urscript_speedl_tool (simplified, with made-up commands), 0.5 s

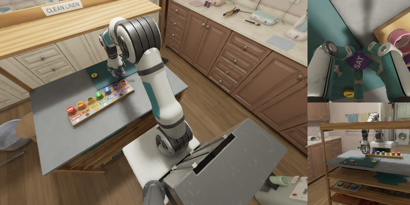R -256 605 625, -2 100 4, -77 1 -64, 36, tips 0 -24 146, 24 -7 146, 16 21 146, -17 22 146, -25 -8 146. Base. Camera 676, 0 85 52, 100 0 0

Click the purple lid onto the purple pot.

speedl(in_tool([0.138, 0.141, -0.035, -0.01, 0.02, -0.15]), a=5)
rq_move(219)
set_thumb([0.000, 0.000, 0.000])
set_index([0.000, 0.000, 0.000])
set_middle([0.000, 0.000, 0.000])
set_ring([0.000, 0.000, 0.000])
set_little([0.000, 0.000, 0.000])
set_base([0.000, 0.000, 0.000])
